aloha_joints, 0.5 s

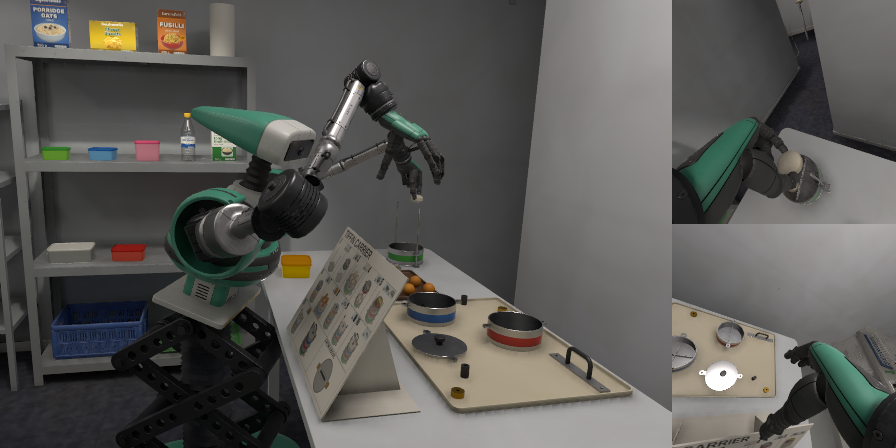R joints 130 38 -57 97 81 -115 55, 494 -136 1169, 0 0 -100, 100 0 0, 96, tips 15 -12 123, 21 106 124, 4 106 125, -13 107 122, -28 104 102. L joints 79 93 -35 88 59 -94 66, 471 648 1008, 17 -5 -98, -26 -97 0, 19, tips 15 -22 125, 15 -69 126, 6 -44 66, -10 -42 59, -22 -41 54. Torso joints 126. Base. Camera 575 -1300 1312, -19 96 -21, 98 20 3
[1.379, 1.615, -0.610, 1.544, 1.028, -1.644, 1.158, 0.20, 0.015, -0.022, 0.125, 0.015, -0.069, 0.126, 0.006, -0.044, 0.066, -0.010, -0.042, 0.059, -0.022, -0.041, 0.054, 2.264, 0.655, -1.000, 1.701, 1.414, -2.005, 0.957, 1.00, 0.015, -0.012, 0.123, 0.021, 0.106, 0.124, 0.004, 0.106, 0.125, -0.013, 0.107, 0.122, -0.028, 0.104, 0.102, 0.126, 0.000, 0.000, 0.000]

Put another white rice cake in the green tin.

[1.226, 1.679, -0.764, 1.518, 1.050, -1.406, 1.331, 0.04, 0.016, -0.028, 0.124, 0.016, -0.063, 0.125, 0.006, -0.044, 0.067, -0.010, -0.041, 0.060, -0.021, -0.040, 0.054, 2.263, 0.654, -1.000, 1.700, 1.414, -2.005, 0.955, 1.00, 0.015, -0.012, 0.123, 0.021, 0.106, 0.124, 0.004, 0.106, 0.125, -0.013, 0.107, 0.122, -0.028, 0.104, 0.102, 0.126, 0.000, 0.000, 0.000]
